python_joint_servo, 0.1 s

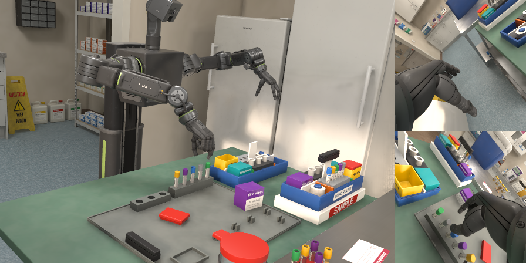R joints 109 67 -118 101 78 -44 29, 564 -324 127, 0 0 -100, 98 20 0, 19, tips 13 18 104, 13 61 106, 6 37 62, -8 34 55, -18 33 50. L joints 128 87 -113 123 78 -72 37, 456 358 230, 0 0 -100, -100 0 0, 81, tips 13 10 103, 18 -89 104, 3 -90 105, -11 -90 102, -24 -88 86. Torso joints 726. Base. Camera 1240 -1399 552, -53 81 -27, 82 57 9
right.servo_j([1.905, 1.166, -2.063, 1.760, 1.368, -0.772, 0.503])
right.gripper.move(0.019)
right.move_thumb(0.013, 0.018, 0.104)
right.move_index(0.013, 0.061, 0.106)
right.move_middle(0.006, 0.037, 0.062)
right.move_ring(-0.008, 0.034, 0.055)
right.move_little(-0.018, 0.033, 0.050)
left.servo_j([2.238, 1.519, -1.974, 2.139, 1.359, -1.250, 0.654])
left.gripper.move(0.081)
left.move_thumb(0.013, 0.010, 0.103)
left.move_index(0.018, -0.089, 0.104)
left.move_middle(0.003, -0.090, 0.105)
left.move_ring(-0.011, -0.090, 0.102)
left.move_little(-0.024, -0.088, 0.086)
torso.move(0.726)
base.move(0.000, 0.000, 0.000)

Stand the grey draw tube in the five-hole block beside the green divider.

right.servo_j([1.898, 1.166, -2.066, 1.762, 1.357, -0.764, 0.510])
right.move_thumb(0.013, 0.017, 0.104)
